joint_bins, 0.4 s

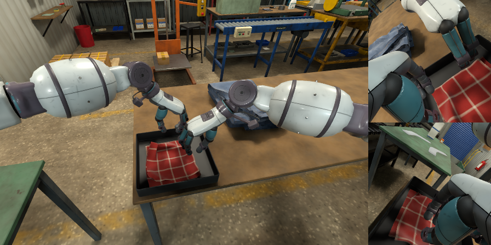R joints 93 59 -76 109 113 -54 -54, 621 -137 103, 0 18 -98, 0 98 18, 16, tips 21 40 153, 30 77 155, 6 76 155. L joints 112 27 -93 87 103 -56 -35, 737 -69 112, 0 8 -100, 0 100 8, 35, tips 21 -30 153, 30 -86 155, 6 -86 155. Torso joints 435. Base. Head -12 41. Camera 219 -17 597, 74 -15 -66, -20 -98 0

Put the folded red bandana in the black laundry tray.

131 126 128 125 125 124 130 35 128 128 128 128 128 128 128 128 128 122 150 137 134 141 126 107 76 128 128 128 128 128 128 128 128 128 129 128 128 128 128 128
